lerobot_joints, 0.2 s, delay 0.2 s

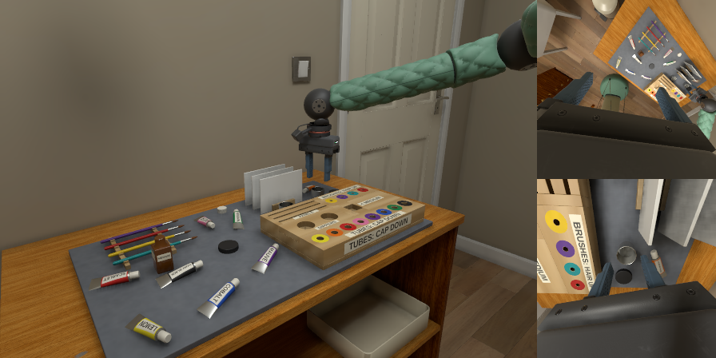R joints 19 70 -37 95 69 -76 -61, 647 -638 92, 0 0 -100, 98 -21 0, 49. L joints 106 20 -90 82 -76 97 -117, 841 -37 625, 0 0 -100, 0 -100 0, 110. Torso joints 874. Camera 327 302 403, 44 -84 -31, -89 -45 -3
{"right_j1.pos": 19.5, "right_j2.pos": 70.1, "right_j3.pos": -37.0, "right_j4.pos": 95.1, "right_j5.pos": 68.9, "right_j6.pos": -75.7, "right_j7.pos": -60.6, "right_grip.pos": 44, "left_j1.pos": 105.8, "left_j2.pos": 20.1, "left_j3.pos": -89.7, "left_j4.pos": 82.2, "left_j5.pos": -76.3, "left_j6.pos": 97.3, "left_j7.pos": -117.0, "left_grip.pos": 100, "t1.pos": 874.0}

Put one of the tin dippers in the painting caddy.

{"right_j1.pos": 18.7, "right_j2.pos": 67.5, "right_j3.pos": -38.1, "right_j4.pos": 92.0, "right_j5.pos": 66.9, "right_j6.pos": -73.5, "right_j7.pos": -61.7, "right_grip.pos": 44, "left_j1.pos": 105.8, "left_j2.pos": 20.1, "left_j3.pos": -89.7, "left_j4.pos": 82.2, "left_j5.pos": -76.2, "left_j6.pos": 97.3, "left_j7.pos": -116.9, "left_grip.pos": 100, "t1.pos": 874.1}
